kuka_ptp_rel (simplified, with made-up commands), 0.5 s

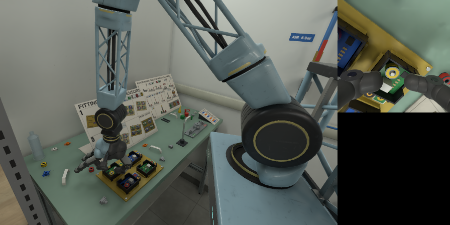R joints 11 40 -2 132 -12 1 -9, 539 -120 43, 11 -6 -99, 98 15 10, 26, tips 0 -26 157, 30 124 157, 0 23 160, -30 125 157. Torso joints 634. Base. Camera 250 362 584, 12 -89 -43, -98 -17 8

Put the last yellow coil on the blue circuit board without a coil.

PTP_REL {A1 2.54, A2 -13.86, A3 2.63, A4 6.09, A5 0.17, A6 7.90, A7 -0.98}
GRIP(31.5)
SET_thumb({thumb_x 0.0, thumb_y -1.5, thumb_z 0.0})
SET_middle({middle_x 0.0, middle_y 1.4, middle_z 0.1})
